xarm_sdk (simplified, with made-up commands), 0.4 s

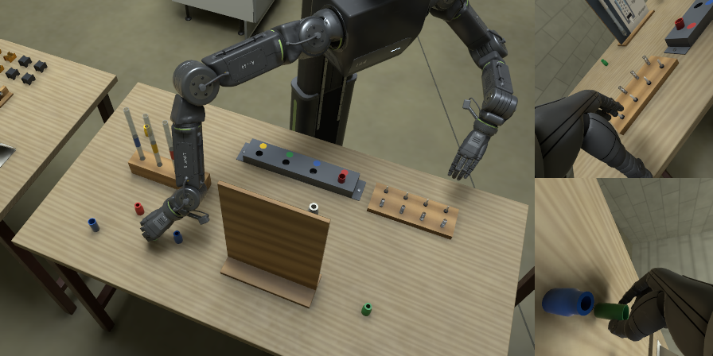R 152 -741 39, -50 -21 -84, 40 -92 0, 11, tips 13 22 105, 13 55 106, 6 36 63, -8 34 56, -18 32 50. L 416 121 112, 0 0 -100, -40 92 0, 81, tips 13 10 103, 18 -89 104, 3 -90 105, -11 -90 102, -24 -88 86. Base. Camera 914 -795 1287, -50 28 -82, 49 87 0
right.set_servo_cartesian([151.6, -741.2, 38.8, -179.7, 33.1, 23.5])
right.set_gripper_position(120)
right.move_thumb(12.7, 21.9, 104.7)
right.move_index(13.0, 55.3, 105.5)
right.move_middle(5.7, 36.5, 62.5)
right.move_ring(-7.9, 33.6, 55.7)
right.move_little(-17.6, 32.4, 50.3)
left.set_servo_cartesian([416.4, 120.6, 111.7, 179.9, -0.1, -156.4])
left.set_gripper_position(850)
left.move_thumb(12.7, 10.3, 103.3)
left.move_index(17.7, -89.0, 104.3)
left.move_middle(3.3, -89.5, 105.3)
left.move_ring(-10.5, -90.1, 102.1)
left.move_little(-23.6, -87.9, 85.7)
base.move(0.0, 0.0, 0.0)

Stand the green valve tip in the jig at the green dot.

right.set_servo_cartesian([152.0, -740.5, 49.8, -179.7, 33.2, 26.5])
right.set_gripper_position(0)
right.move_thumb(13.1, 29.5, 102.5)
right.move_index(13.8, 46.8, 103.4)
right.move_middle(5.7, 36.5, 60.5)
right.move_ring(-7.9, 33.6, 54.2)
right.move_little(-17.6, 32.4, 48.7)
left.set_servo_cartesian([416.5, 120.4, 111.6, 179.9, -0.1, -156.4])
base.move(-0.1, 0.0, 0.0)
